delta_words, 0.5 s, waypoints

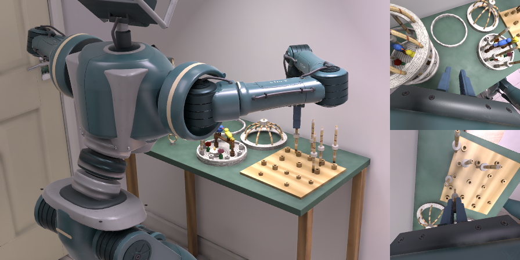R 275 740 1659, 0 100 0, -22 0 -98, 7. L -103 754 1849, 54 84 9, 16 0 -99, 21. Base. Camera 864, -2 41 91, 100 4 0

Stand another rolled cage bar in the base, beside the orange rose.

R left 152 up 19 away 85 tipaway 0 open 1 L right 0 B500500500
